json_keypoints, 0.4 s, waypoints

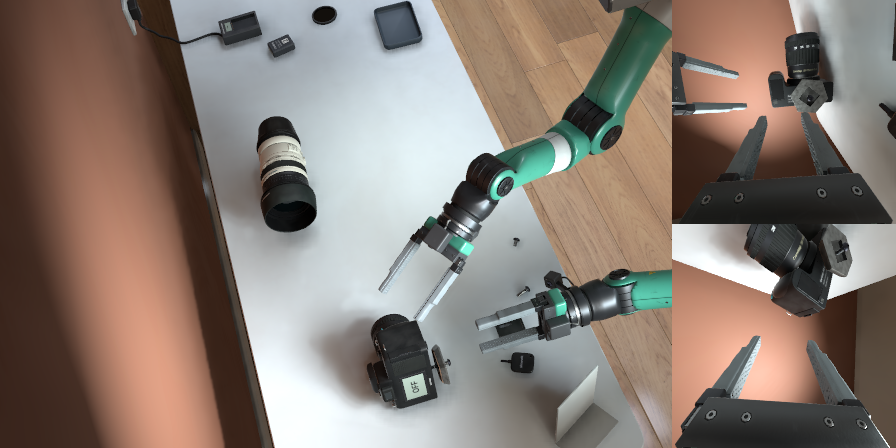R 555 54 209, 78 43 -46, -49 87 -2, 68. L 438 110 113, 100 0 0, 0 23 -97, 50. Base. Camera 664 862 1562, -3 -59 -81, -96 25 -15
{"right": {"points": [462.0, 2.8, 263.7, 576.9, 16.0, 209.2, 533.8, 92.6, 207.9]}, "left": {"points": [318.2, 109.6, 113.5, 438.1, 118.0, 79.0, 438.4, 102.2, 147.1]}, "base": [0.0, 0.0, 0.000]}

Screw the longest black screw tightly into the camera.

{"right": {"points": [457.6, 0.5, 269.2, 576.0, 8.2, 216.1, 527.3, 95.6, 214.4]}, "left": {"points": [312.5, 108.7, 124.5, 432.4, 120.5, 76.0, 432.5, 97.9, 173.1]}, "base": [-0.4, 0.0, 0.000]}
